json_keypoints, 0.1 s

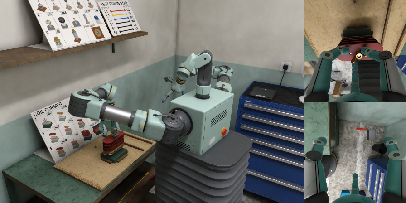R 430 -356 205, 39 -14 -91, -28 -96 2, 142, tips 0 -82 147, 71 41 147, -71 41 147. L 454 176 160, -1 -1 -100, 56 -83 0, 34, tips 0 25 147, 21 -13 147, -22 -13 147. Camera -520 998 878, 59 -71 -39, -76 -65 1
{"right": {"points": [383.7, -339.3, 314.6, 453.2, -278.0, 203.4, 407.7, -433.5, 207.3], "thumb": [0.0, -81.9, 146.6], "index": [70.8, 40.8, 146.7], "middle": [-70.8, 40.8, 146.7]}, "left": {"points": [454.9, 176.7, 279.8, 469.3, 153.3, 159.9, 439.1, 198.4, 159.7], "thumb": [0.0, 24.9, 146.5], "index": [21.5, -12.9, 147.0], "middle": [-22.0, -12.9, 146.7]}}

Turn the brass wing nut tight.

{"right": {"points": [383.6, -339.4, 314.7, 453.1, -278.1, 203.5, 407.6, -433.6, 207.3], "thumb": [0.0, -81.8, 146.7], "index": [70.7, 40.8, 146.8], "middle": [-70.7, 40.8, 146.8]}, "left": {"points": [460.1, 170.4, 279.6, 457.1, 142.6, 159.8, 462.5, 196.4, 159.4], "thumb": [0.0, 25.6, 146.0], "index": [22.1, -13.1, 147.0], "middle": [-21.7, -12.8, 147.2]}}
